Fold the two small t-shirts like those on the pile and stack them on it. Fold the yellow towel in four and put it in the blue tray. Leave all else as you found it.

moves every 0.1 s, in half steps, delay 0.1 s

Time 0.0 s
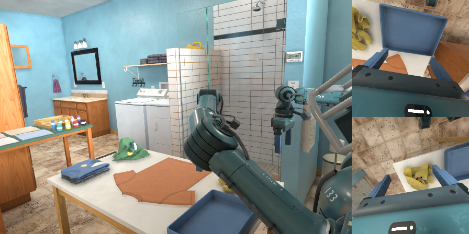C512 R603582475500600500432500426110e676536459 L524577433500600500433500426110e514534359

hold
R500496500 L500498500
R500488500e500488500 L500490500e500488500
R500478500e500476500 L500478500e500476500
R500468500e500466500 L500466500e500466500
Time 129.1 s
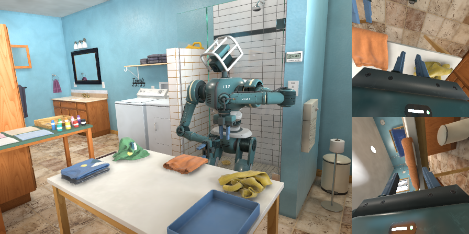C512 R528629592437503422501600502062e508615687 L561594556500600500578500438027e635540541

hold
hold
R494500491500500500500
R488500486
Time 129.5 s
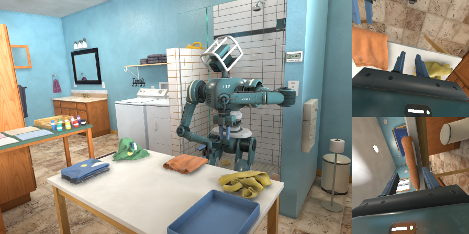C512 R528629592437500422500600500062e509615686 L561594556500600500578500438027e635540541

R484502483
R484504481
R483504479
R482502477
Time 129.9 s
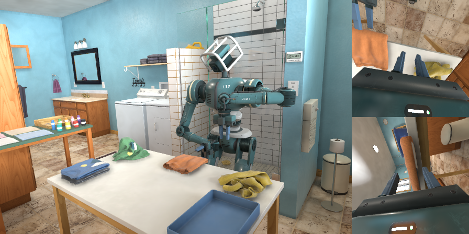C512 R525629588437500422500600500062e508614684 L561594556500600500578500438027e635540541

R482502477
R485502478
R487502484
R488502487
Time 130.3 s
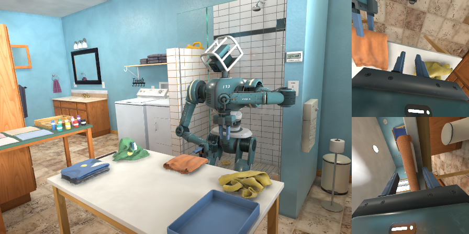C512 R521630583437500422500600500062e507614681 L561594556500600500578500438027e635540541

R493500492
hold
R500500500
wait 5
R501500502
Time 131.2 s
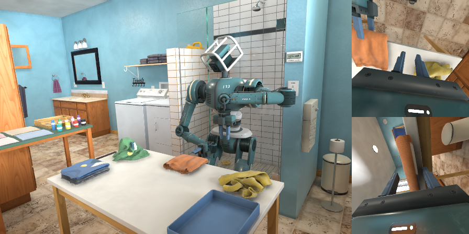C512 R520630582437500422500600500062e507613680 L561594556500600500578500438027e635540541

hold
hold
hold
R500502500500500500491
hold
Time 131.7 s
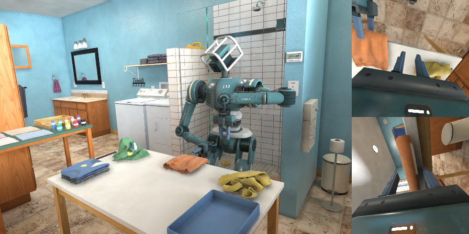C512 R520630582437500422500600500062e507613680 L561594556500600500578500438027e635540541

hold
hold
R500500500500500500490
hold
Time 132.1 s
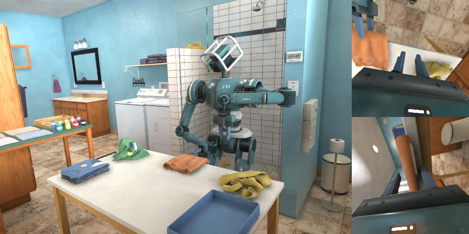C512 R520630582437500422500600500049e507613680 L561594556500600500578500438027e635540541

hold
hold
R500502500500500500491
hold
hold
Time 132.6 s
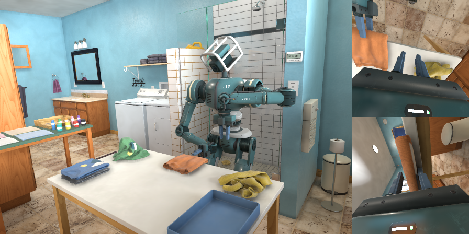C512 R520630582437500422500600500034e507613681 L561594556500600500578500438027e635540541

hold
R500502500500500500490
hold
hold
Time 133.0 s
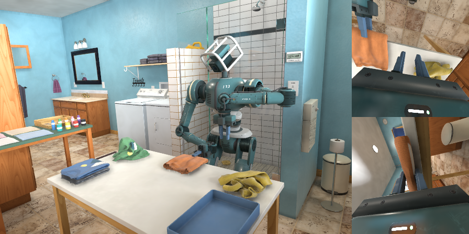C512 R520631582437500422500600500024e507613680 L561594556500600500578500438027e635540541

hold
R500500500500500500490
R499500498500500500490
hold
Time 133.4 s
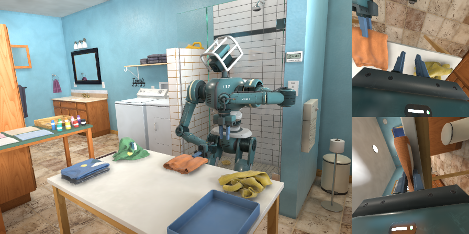C512 R520631582437500422500600500014e507613680 L561594556500600500578500438027e635540541

R500500500
R500500500500500500493
R500500500500500500493e494498496
hold
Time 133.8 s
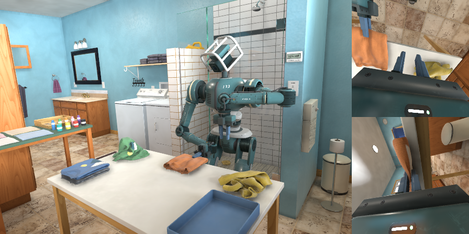C512 R520631582437500422500600500007e507613680 L561594556500600500578500438027e635540541

hold
hold
hold
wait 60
R500488500507500495500
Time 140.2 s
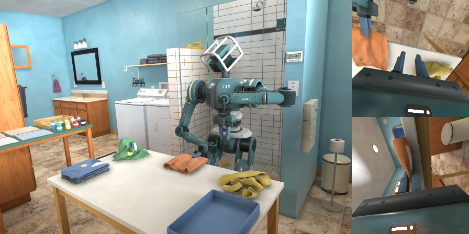C512 R520631582437500422500600500007e506613680 L561594556500600500578500438027e635540541

R500474500514500488500
R498464501517500484500
R496462500517500484500
R496460500518500486500
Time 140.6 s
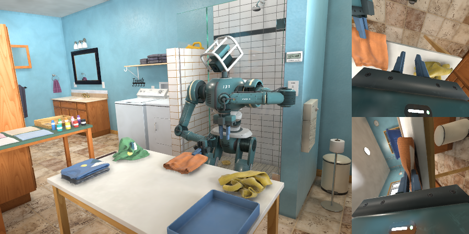C512 R520625582438513423509599510007e505613681 L561594556500600500578500438027e635540541

R497458499518500486500
R497458499518500486500
R497458497517500484500e494494479
R494462496517500484500
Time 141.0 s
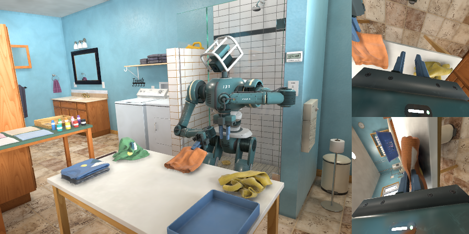C512 R519616582440531426519595524007e504612679 L561594556500600500578500438027e635540541

R494464496518500486500
R493466494518500486500
R490466491517500484500
R488466487517500484500
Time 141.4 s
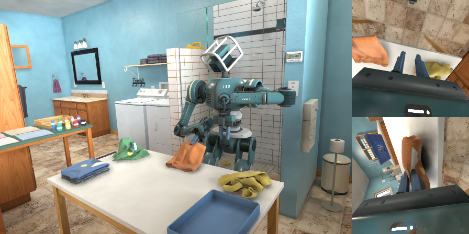C512 R517609580445547431529588537007e503611673 L561594556500600500578500438027e635540541

R488466487518500486500
R487468488518500486500
R487470488518500486500
R486472486517502484500
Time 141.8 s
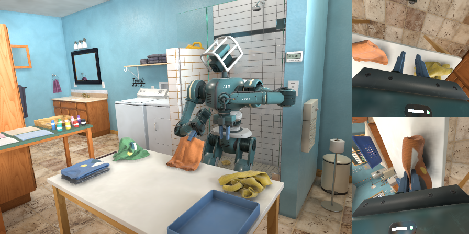C512 R515602578451561438538579548007e504608664 L561594556500600500578500438027e635540541

R485472484517502484500
R485474484518500486500
R485474484518500486500
R485474480517498484500e490464452
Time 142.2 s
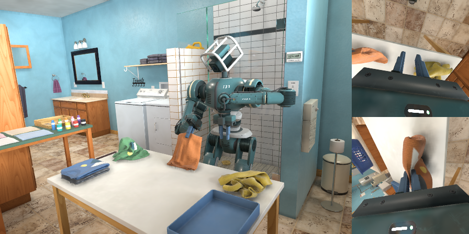C512 R511596574458574448546567558007e505604654 L561594556500600500578500438027e635540541

R485474478517498484500e442432457
R481476480518500486500e419416464
R480480482518502486500e438422469
R480482478517500484500e465440471
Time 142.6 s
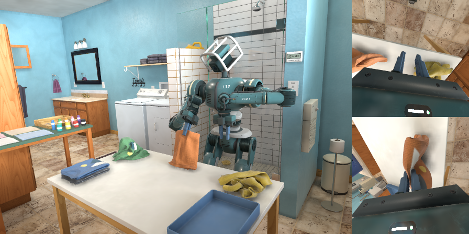C512 R508591570466584458553553566007e496591645 L561594556500600500578500438027e635540541

R477484475517500484500e483452473
R476486473517500484500e493458473
R476486473518498486500e498458473
R482484477518498486500e494452474
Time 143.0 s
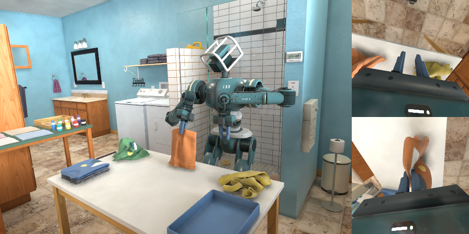C512 R503588565476593471558538572007e491580639 L561594556500600500578500438027e635540541

R488482486517500484500e489448478
R488474496514500488500e482448488
R489466504510500492500e476446494
R487458510508500493500e470438499
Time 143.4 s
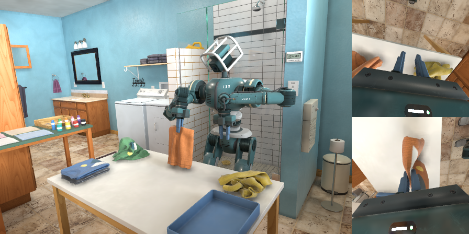C512 R500583562485597482561523576007e489569634 L561594556500600500578500438027e635540541

R484450513510500492500e469432504
R480444515510500492500e472428505
R479438517510500492500e474428510
R479442517510500492500e478428511
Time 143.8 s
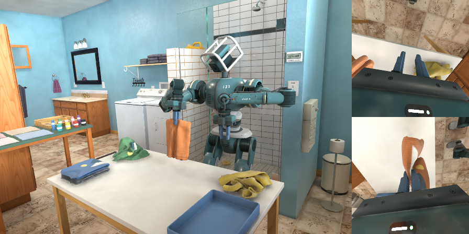C512 R496572565491599489562514577006e483555634 L561594556500600501578500438027e635540541

R479444517510498492500e484430509
R482452514510500492500
R486460512508500493500e495446504
R492478507505500496500
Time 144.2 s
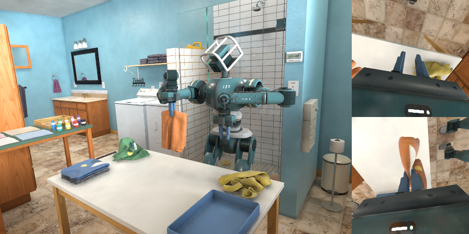C512 R492561568497600496563505578006e479541636 L561594556500600500578500438027e635540541

R497492503502500499500
hold
hold
R500500500
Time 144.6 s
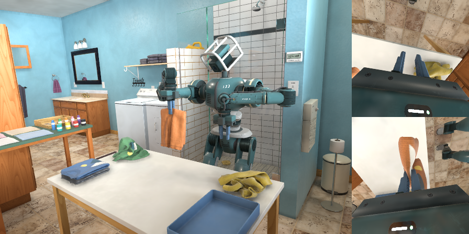C512 R491559569498600497563503578006e479536637 L561594556500600501578500438027e635540541

hold
hold
hold
hold
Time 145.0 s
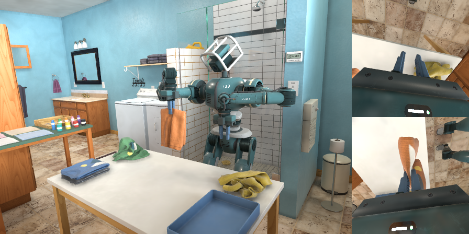C512 R491559569498600497563503578006e479537637 L561594556500600500578500438027e635540541

hold
hold
hold
hold
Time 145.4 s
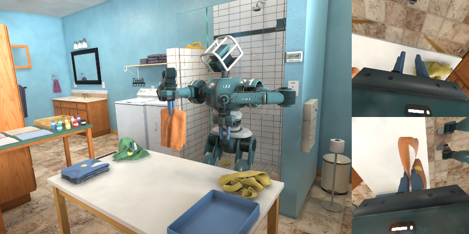C512 R491559569498600497563504578006e479537637 L561594556500600500578500438027e635540541

hold
hold
hold
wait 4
R495498504502514499500e496488506
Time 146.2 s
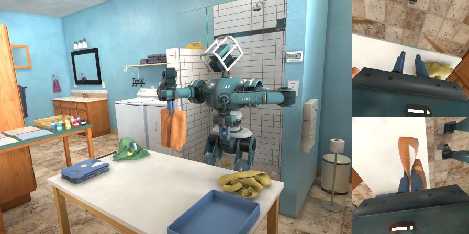C512 R491559569498600497563504578006e479537637 L561594556500600500578500438027e635540541

R488496509502528499500e492482512
R484494513501534497500e487480520
R483494516501536497500e486478519
R483492516499536498500e484476524
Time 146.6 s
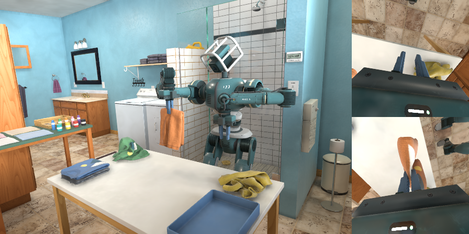C512 R488558571499600498577502564006e477534639 L561594556500600501578500438027e635540541

R483492516499534498500e484476526
R479492517501534497500e487474522
R479494517502536499500e489476522
R480494515502536499500e491478521
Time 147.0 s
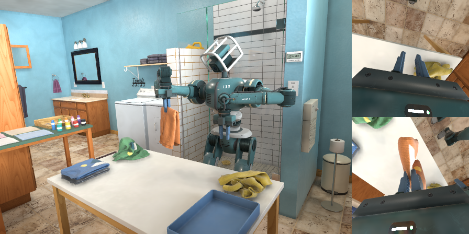C512 R484557574499600499591501542006e474528644 L561594556500600501578500438027e635540541

R482492514501534497500e492478523
R483494516501534497500e492478518
R483494516501534497500e493476520
R484494513502536499500e497474519
